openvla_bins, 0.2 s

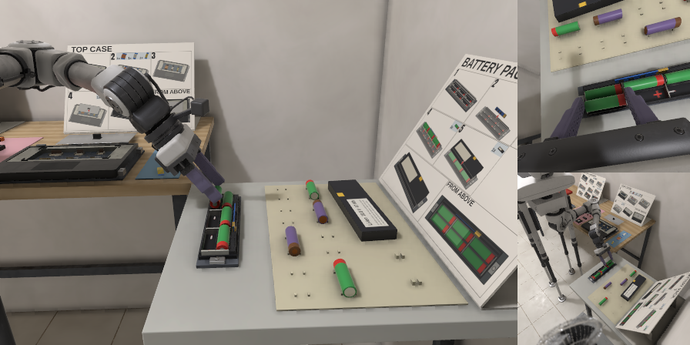R -80 27 761, 62 73 30, 2 36 -93, 64. Camera 340, -2 -93 -35

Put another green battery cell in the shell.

128 132 131 128 128 128 137
